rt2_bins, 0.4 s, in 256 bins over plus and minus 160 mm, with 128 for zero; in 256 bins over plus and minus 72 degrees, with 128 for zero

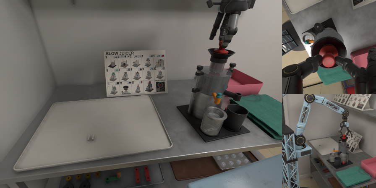R 599 -188 392, 0 -1 -100, 87 -50 1, 27, tips 0 -27 175, 30 105 172, 0 23 178, -30 95 176. Camera 83 333 500, 83 -24 -51, -28 -96 1

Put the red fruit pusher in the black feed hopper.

0 128 127 116 128 128 128 236 128 128 128 128 128 128 128 128 128 128 128 128
